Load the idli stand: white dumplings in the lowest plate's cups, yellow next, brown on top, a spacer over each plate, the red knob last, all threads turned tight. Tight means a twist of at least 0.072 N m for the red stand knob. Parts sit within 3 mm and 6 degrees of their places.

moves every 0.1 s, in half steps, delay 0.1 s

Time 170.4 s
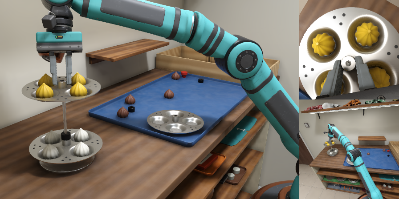C521 R446567454508593465402500479024

hold
R504498501
R504502501
R504508501
R504508501
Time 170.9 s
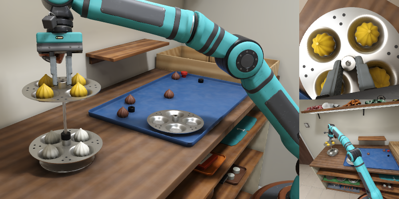C521 R446568454508593465402500478024

R504508501
R504506501
R504508499
R504508499
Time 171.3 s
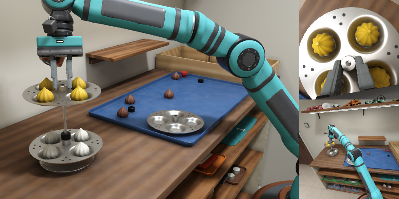C521 R446571454508593465402500478024

R504508499
R504508501
R504508501
hold
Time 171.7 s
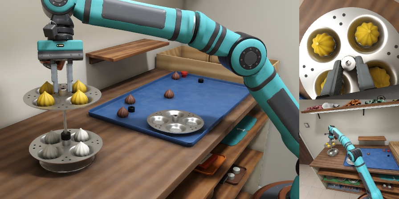C521 R447573454508593465402500479024

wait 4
R504494501
hold
hold
R504494501
hold
